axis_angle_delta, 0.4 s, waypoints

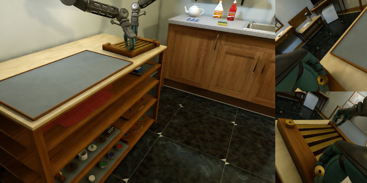R 269 -179 885, 1 -1 -100, -75 67 -2, 22, tips 14 27 124, 24 64 125, 6 63 125, -10 43 56. L -17 82 884, 0 -1 -100, 100 4 0, 21, tips 15 -28 124, 24 -63 125, 6 -64 125, -10 -42 56. Base. Camera -1090 826 1295, 68 -53 -50, -59 -80 5

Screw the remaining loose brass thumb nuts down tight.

right position: -0.1 -0.2 0.0; rotation: 0.02 -0.02 -1.00 35.8; gripper: 0.7; thumb: 0.2 1.4 -0.4; index: -0.1 -0.7 -0.2; middle: 0.0 -0.5 -0.2; ring: 0.0 0.0 0.0
left position: 0.0 -0.2 0.1; rotation: 0.00 0.00 -1.00 36.4; gripper: 0.6; thumb: -0.1 -1.4 -0.4; index: -0.1 0.6 -0.1; middle: 0.0 0.5 -0.2; ring: 0.0 0.1 0.0
base: 0.0 0.0 0.0
